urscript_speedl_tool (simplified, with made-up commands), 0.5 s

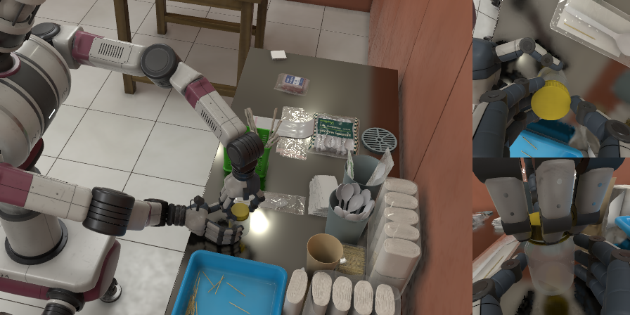R 63 1235 950, 99 10 -2, -2 0 -100, 57, tips 0 -39 145, 23 36 147, 0 36 146, -23 36 147. L 70 1179 953, 0 100 0, 98 0 18, 44, tips 0 31 144, 23 -17 146, 0 -30 146, -23 -21 147. Camera 1272, 4 72 70, 100 -5 0

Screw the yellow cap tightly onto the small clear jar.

right: speedl(in_tool([0.000, 0.000, 0.000, 0.00, 0.00, 0.00]), a=5)
right: rq_move(178)
right: set_thumb([0.000, 0.049, -0.014])
right: set_index([0.000, -0.026, -0.005])
right: set_middle([0.000, -0.025, -0.004])
right: set_ring([0.000, -0.026, -0.005])
left: speedl(in_tool([0.000, 0.000, 0.000, 0.00, 0.00, 0.00]), a=5)
left: rq_move(197)
left: set_thumb([0.000, 0.000, 0.000])
left: set_index([0.000, 0.000, 0.000])
left: set_middle([0.000, 0.000, 0.000])
left: set_ring([0.000, 0.000, 0.000])
